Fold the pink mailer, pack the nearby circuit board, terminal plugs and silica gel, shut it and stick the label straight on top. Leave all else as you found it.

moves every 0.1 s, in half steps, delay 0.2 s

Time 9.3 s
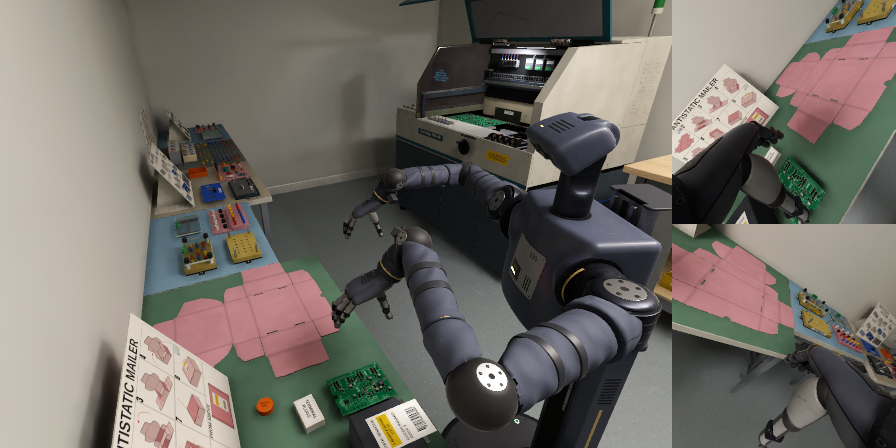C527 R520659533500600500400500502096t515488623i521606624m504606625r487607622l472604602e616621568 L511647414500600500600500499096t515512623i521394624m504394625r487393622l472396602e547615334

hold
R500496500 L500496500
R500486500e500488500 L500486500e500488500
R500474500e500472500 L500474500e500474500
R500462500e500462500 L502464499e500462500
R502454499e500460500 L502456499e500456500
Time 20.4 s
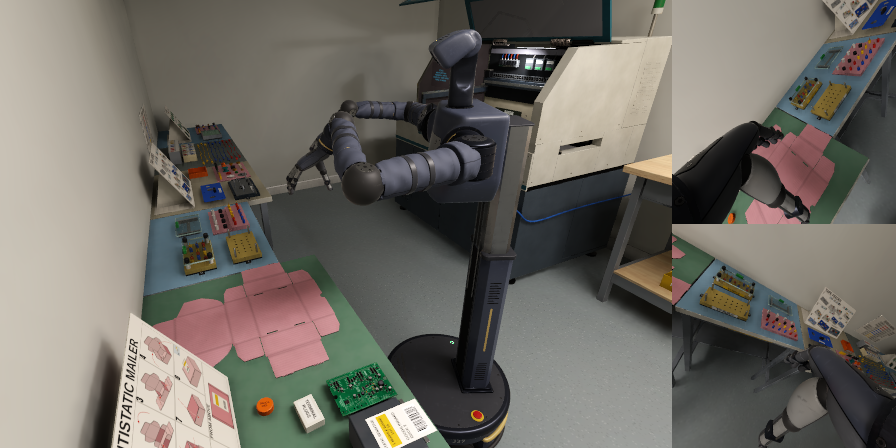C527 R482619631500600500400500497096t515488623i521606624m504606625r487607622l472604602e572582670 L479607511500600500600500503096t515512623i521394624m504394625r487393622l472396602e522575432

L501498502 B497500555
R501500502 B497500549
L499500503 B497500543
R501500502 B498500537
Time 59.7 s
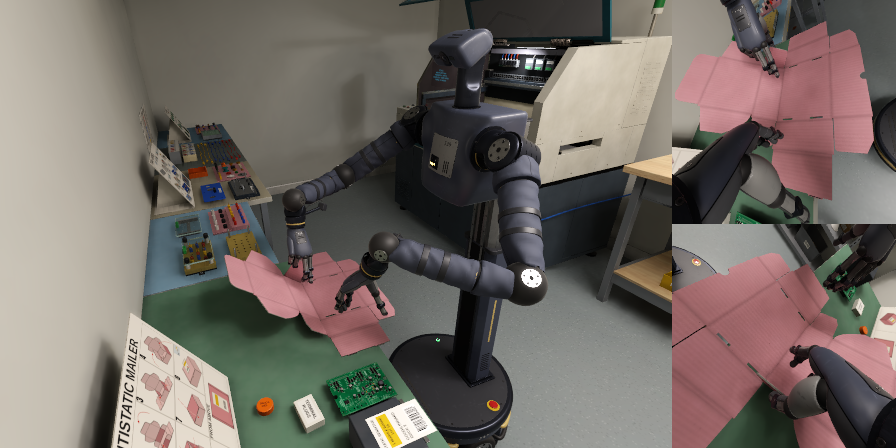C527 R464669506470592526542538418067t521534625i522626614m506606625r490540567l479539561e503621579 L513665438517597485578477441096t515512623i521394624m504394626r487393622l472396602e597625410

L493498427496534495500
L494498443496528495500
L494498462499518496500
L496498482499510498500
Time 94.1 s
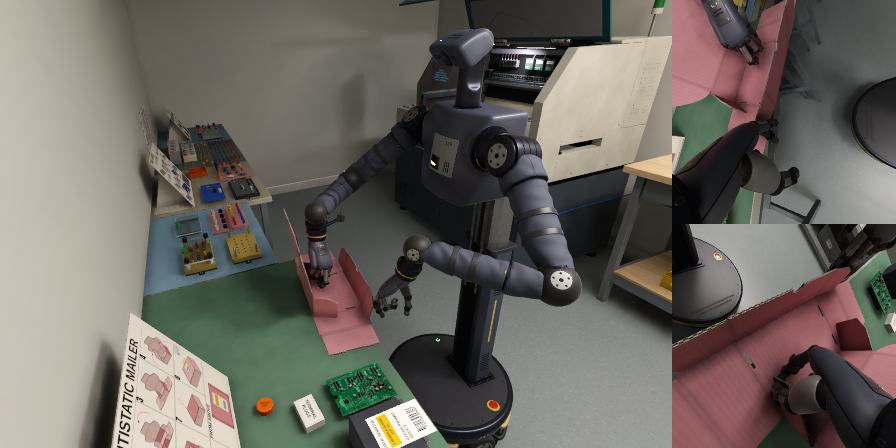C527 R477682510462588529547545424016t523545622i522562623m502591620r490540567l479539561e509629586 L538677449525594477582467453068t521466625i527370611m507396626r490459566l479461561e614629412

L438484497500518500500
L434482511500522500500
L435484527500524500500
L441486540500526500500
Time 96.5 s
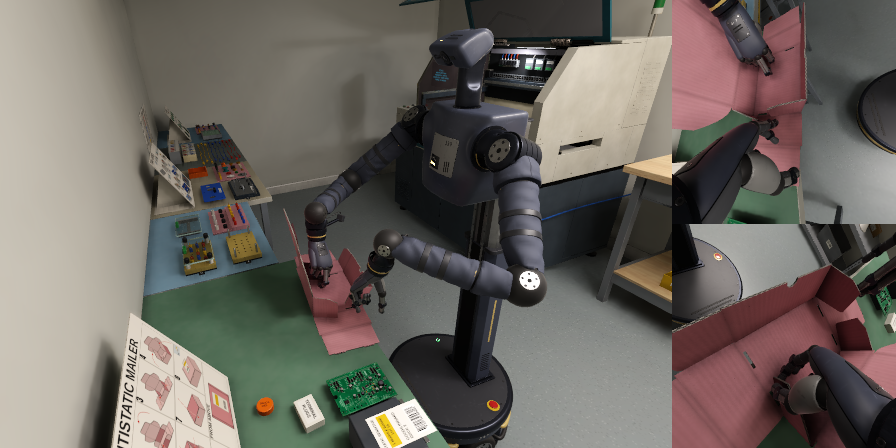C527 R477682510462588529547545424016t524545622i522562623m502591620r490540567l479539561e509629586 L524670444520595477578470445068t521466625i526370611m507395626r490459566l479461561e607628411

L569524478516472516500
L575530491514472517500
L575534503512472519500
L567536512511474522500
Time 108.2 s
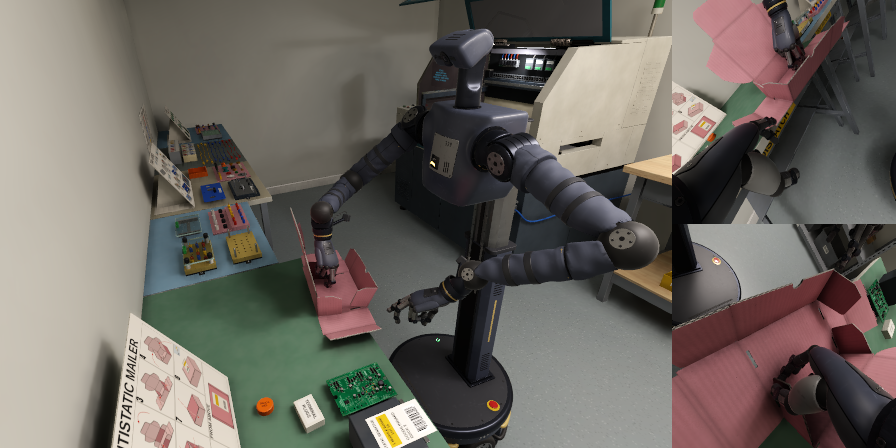C527 R482683511463589526548542423016t524545622i522561622m502591618r490540567l479539561e511631589 L551686447489599503596512475071t521467625i525367608m507395626r490459566l479461561e638601402

L461576502504500511500
L456554500501500508500
L456524495
L463496495500500500500
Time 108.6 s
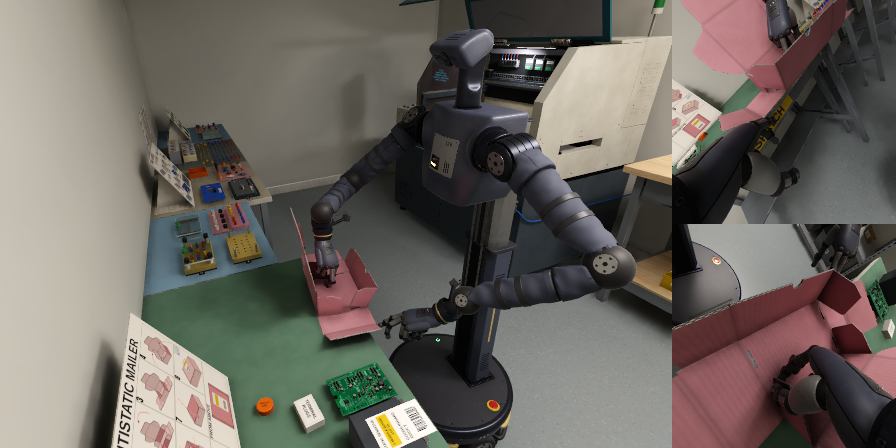C527 R482683511463589526548542423016t524545622i522561622m502591618r490540567l479539561e511631589 L543701448480598505595520476071t521467625i525367608m507395626r490459566l479461561e636618409

L475472495500502500500
L487458494500504500500
L487448492500508500500
L484448490499512498500i499496497
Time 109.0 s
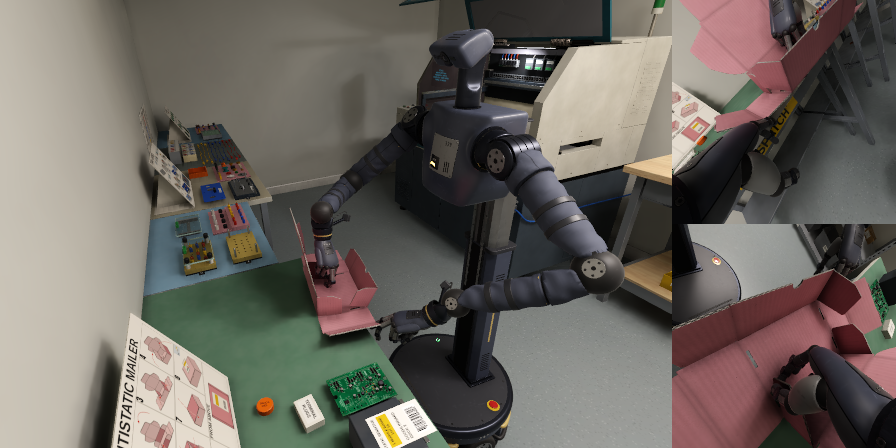C527 R482683511463589526548542423016t524544622i522560622m502591619r490540567l479539561e511631589 L538697447480598505595521475070t521467625i525369610m507395626r490459566l479461561e632616406

L482448491501514497500
R502520506 L480448492501514497500i498496497
L478448497499514498500i498497498
L478450503499514496500i500497498
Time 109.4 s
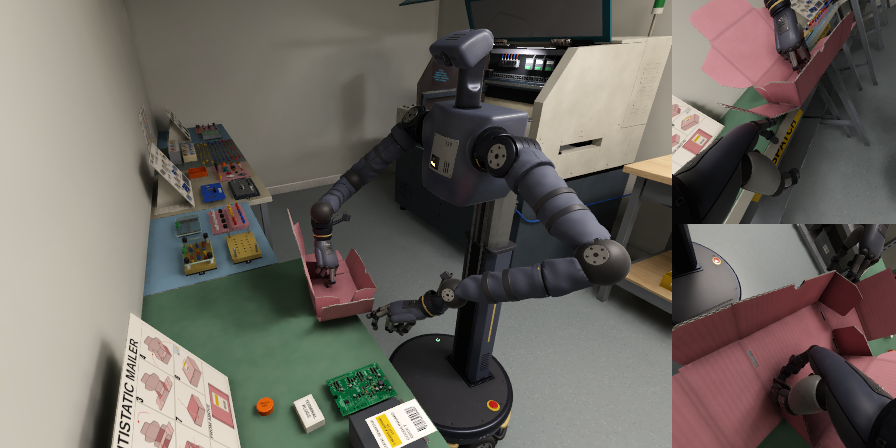C527 R482683511463589526548542423016t524545622i522561622m502590618r490540567l479539561e511631589 L535686445483598507592519465071t521467625i523367609m507395626r490459566l479461561e626604399

L477452505499514496500i503498498
L475456508499512498500i506498498
L480468509501508497500
L486478509501506497500i506498498
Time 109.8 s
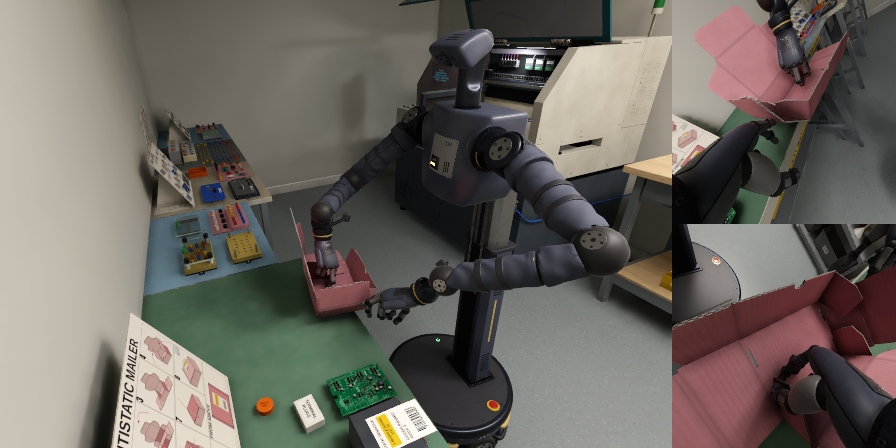C527 R482683511463589526548542423016t524545622i522561622m502590618r490540567l479539561e511631589 L530676445485599507588516456070t521467625i524370610m507395626r490459566l479461561e620597396

L492488507i503497498
L495496504500502500500i501497498
Li498497498
Li496497497
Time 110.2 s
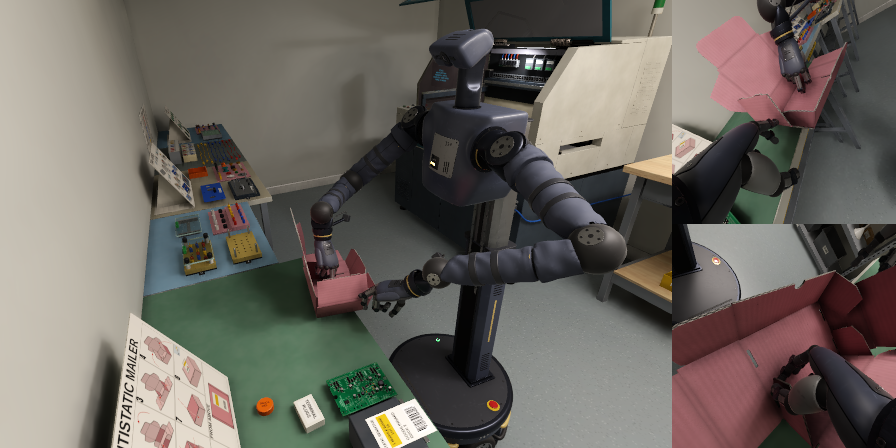C527 R482683511463589526548542423016t524545622i522561622m502590618r490540567l479539561e511631589 L528673447486599508587516454070t521467625i527369610m507395626r490459566l479461561e619597396

L497502499t496518501i497528514m500515500l500499499
Lt494534500i499538516m500507500
Lt495538499i501536515m500496499l500500499
Lt497527498i501519507m500488500
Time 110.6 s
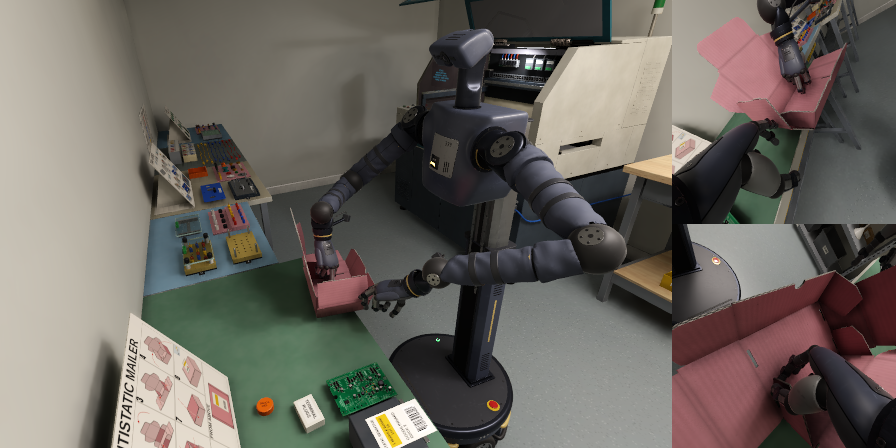C527 R482683511463589526548542423016t524545622i522561622m502590618r490540567l479539561e511631589 L528673447486599508587516454069t518483626i523392622m507405626r490459566l479461560e619596396

Lt499515497
Li500499500
L498500501t500503499i500488497m500499499
Li500485496
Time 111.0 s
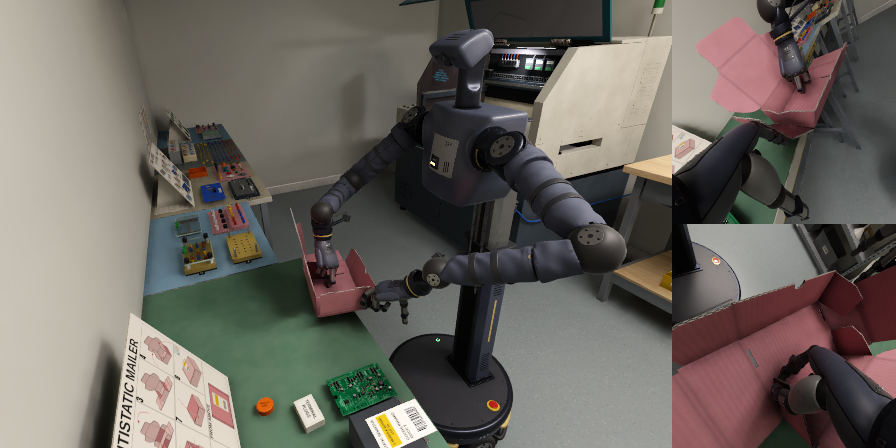C527 R482683511463589526548542423016t524545622i522561622m502590618r490540567l479539561e511631589 L528673447486599508587516454094t515511623i524410628m507394626r490459566l479461559e619597396

Li500490497
Li500494498
hold
Li501496499
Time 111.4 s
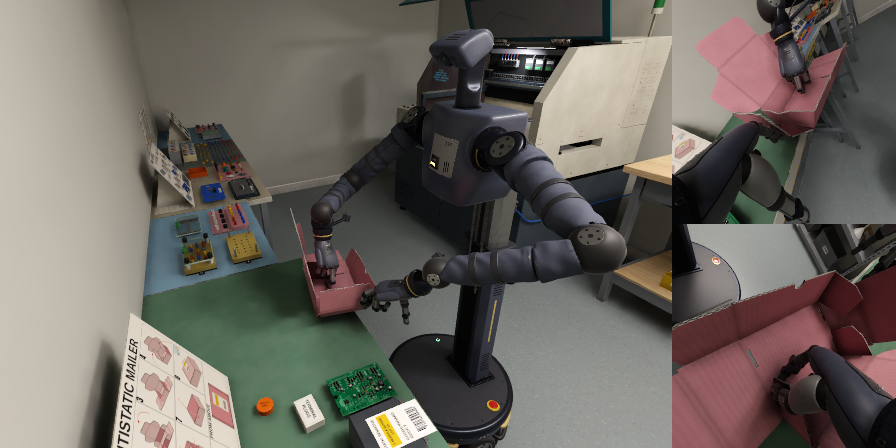C527 R482683511463589526548542423016t524545622i522561622m502590618r490540567l479539561e511631589 L528673447486599508587516454096t515512623i523398625m507393625r490459566l479461559e619596396

hold
hold
Li501496498
Li501495498
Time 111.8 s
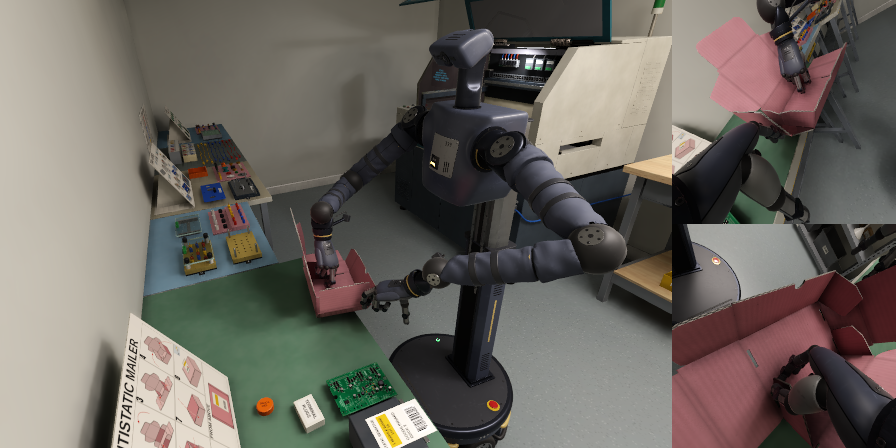C527 R482683511463589526548542423016t524545622i522561622m502590618r490540567l479539561e511631589 L528673447486599508587516454096t515512623i523396625m507393625r490459566l479461559e619596396

hold
hold
Li501499499
Li501500500
Li500502500
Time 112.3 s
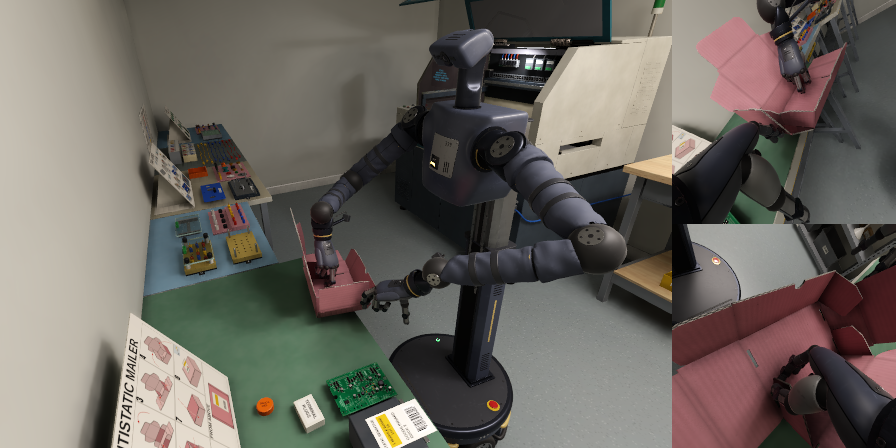C527 R482683511463589526548542423016t524545622i522561622m502590618r490540567l479539561e511631589 L528673447486599508587516454096t515512623i524393623m507393625r490459566l479461559e619596396

hold
Li500504501
hold
Li501504502
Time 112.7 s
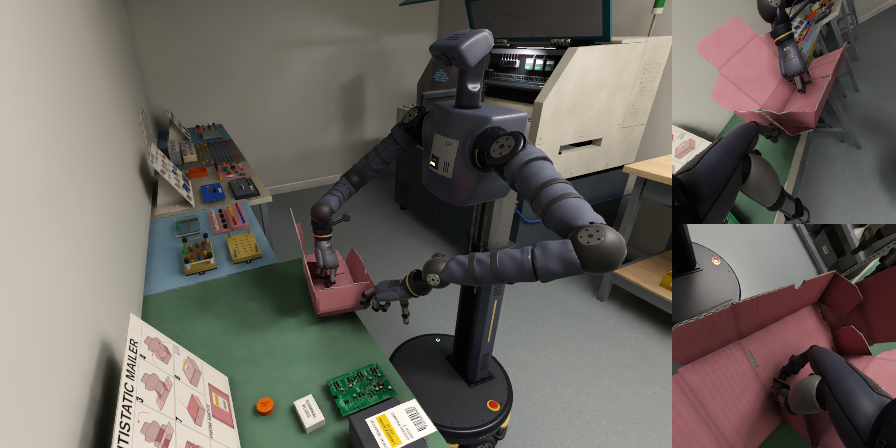C527 R482683511463589526548542423016t524545622i522561622m502590618r490540567l479539561e511631589 L528673447486599508587516454096t515512623i523395624m507393625r490459566l479461559e619596396

L498502501502498499500i501506502
L496500501508494498500i501506502
L497500503513488496500i500505501
L495500504521482493500
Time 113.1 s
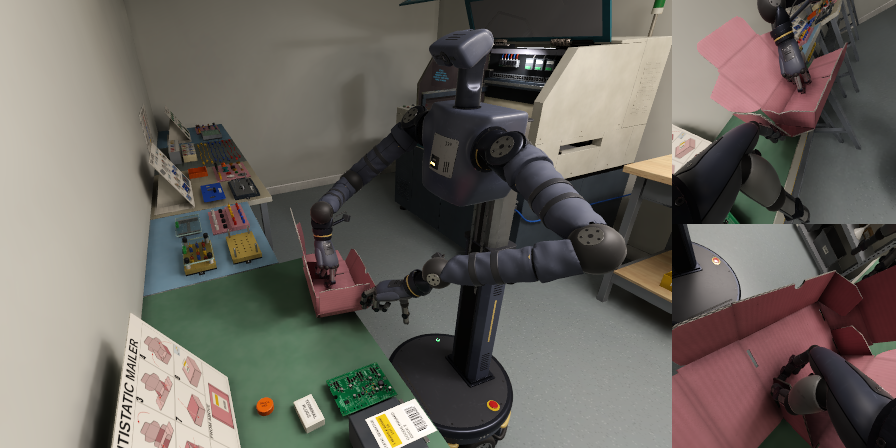C527 R482683511463589526548542423016t524545622i522561622m502590618r490540567l479539561e511631589 L528673447487599509588516455096t515512623i524402626m507393625r490459566l479461559e619597396

L496500506525478494500
L494500506527476493500
L496502506527476493500
L494500506527476493500
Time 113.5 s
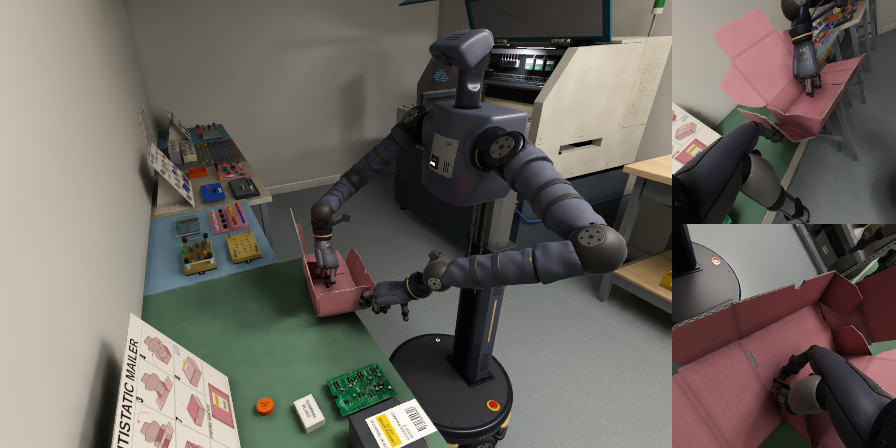C527 R482683511463589526548542423016t524545622i522561622m502590618r490540567l479539561e511631589 L528672448488597523594518471096t515512623i523406627m507393625r490459566l479461559e620597396

L494502506525476494500i500498500
L492502509522474497500
L490502514517474501500
L485502519509472503500i500498499
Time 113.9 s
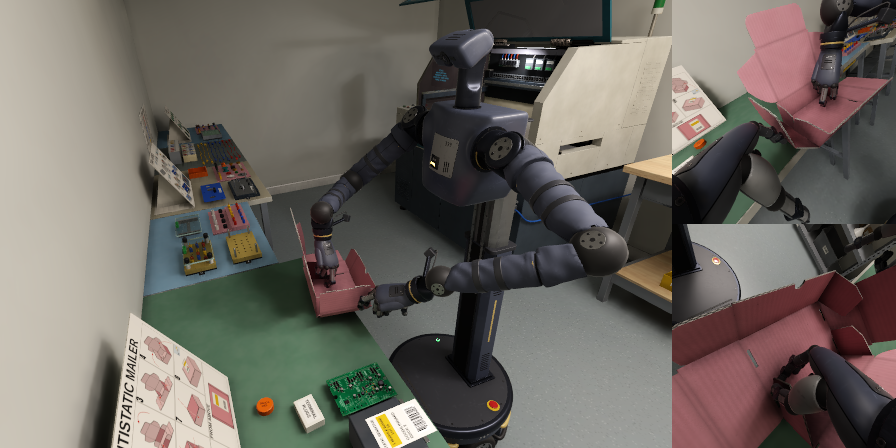C527 R482683511463589526548542423016t524545622i522561622m502590618r490540567l479539561e511631589 L527672450487591540598517493096t515512623i523406627m507393625r490459566l479461559e622600397

L481500521506468506500e533572538
L479500519503464510500i501497499e535582550
L479500519501464508500
L480498523502462506500i501498500
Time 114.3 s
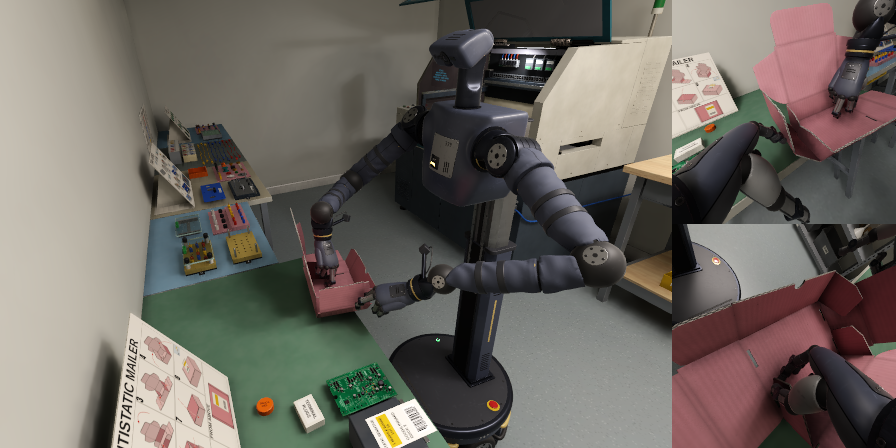C527 R482683511463589526548542423016t524545622i522561622m502590618r490540567l479539561e511630589 L523672454474587542596521516096t515512623i522405626m507393625r490459566l479461559e629615405

L482496529501462502500i501499500
L486492536499464498500i501500500
L489490539499466496500i501501500
L489492539497464499500
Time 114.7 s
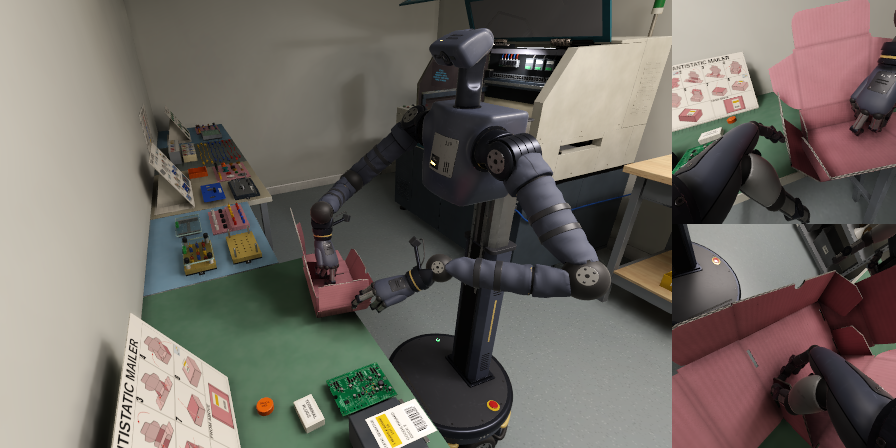C527 R482683511463589526548542423016t524545622i522561622m502590618r490540567l479539561e511630589 L520671459460585533587524543096t515512623i523403626m507393625r490459566l479461559e633634421

L489494537496466501500
L488494533496472508500
L485498526498482513500i501501501
L480502517504498520500i501502501e509510527
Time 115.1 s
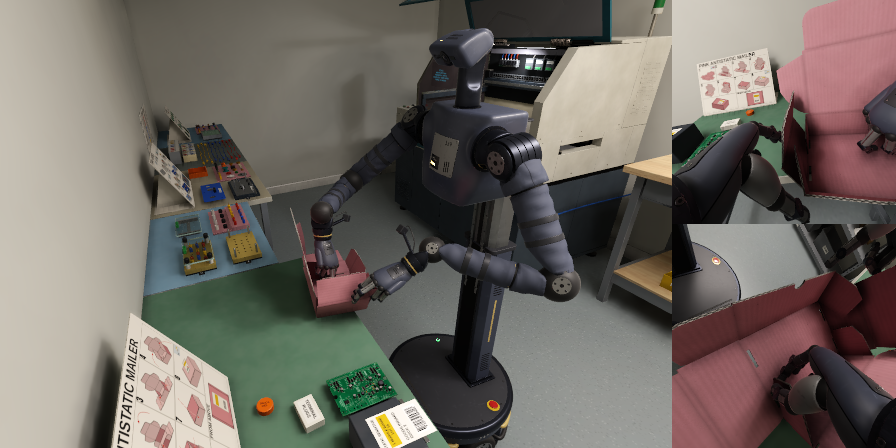C527 R482683511463589526548542423016t524545622i522561622m502590618r490540567l479539561e511630589 L518669466452585521573525564096t515512623i523404626m507393625r490459566l479461559e632648441

L475502508509510522500e507496489
L470500503509520514500
L465496503504524507500
L463496501503526503500i501500500
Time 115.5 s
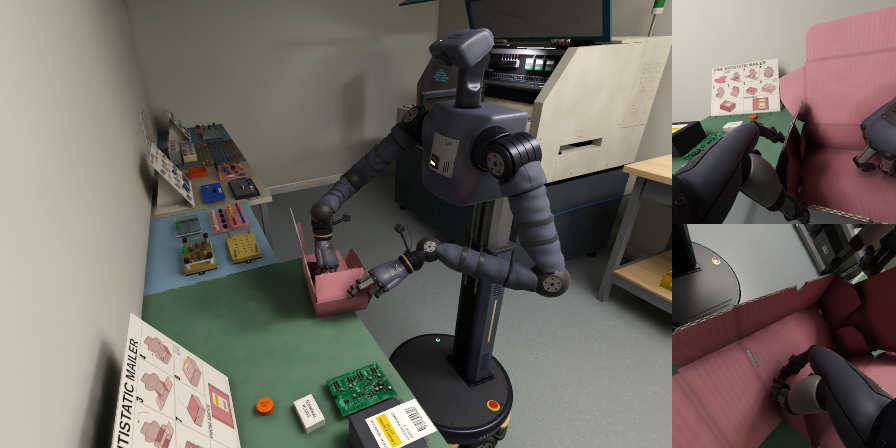C527 R482683511463589526548542423016t524545622i522561622m501590618r490540567l479539561e511631589 L513669468441577524568532566096t515513623i523404627m507393625r490459566l479461559e632648441

L465496501503526501500
L471496501502520499500i501499500
L481500500500512500500i500499500
L489500499500506500500t501498501i500499500
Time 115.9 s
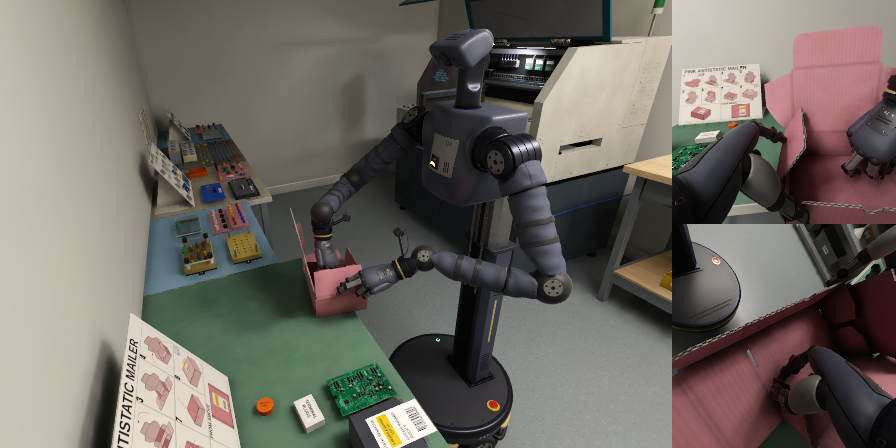C527 R482683511463589526548542423016t524545622i522561622m502590618r490540567l479539561e511631589 L506667469445575536579533552096t515514622i524404627m507393625r490459566l479461559e625644430

Lt501497501i500499500
Li500498499
Lt501496501
Li500498499
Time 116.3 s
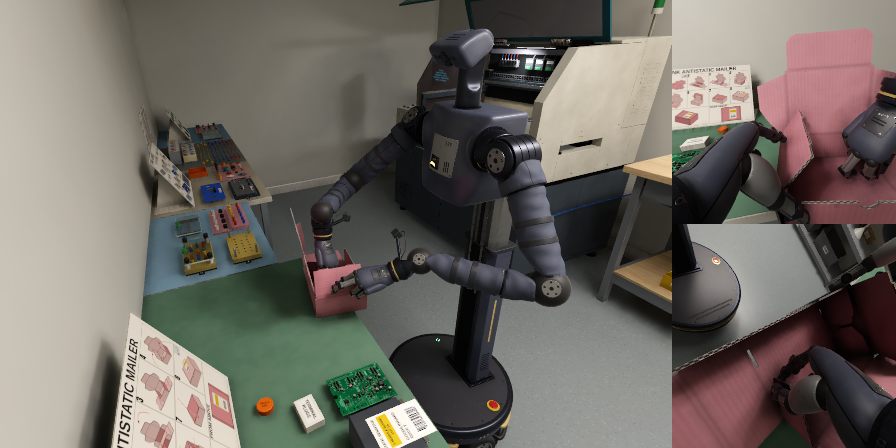C527 R482683511463589526548542423016t524545622i522561622m502590618r490540567l479539561e511631589 L505667469446575538581533549096t515514622i523403627m507393625r490459566l479461559e624643429

Lt501496501
hold
hold
Li500501500
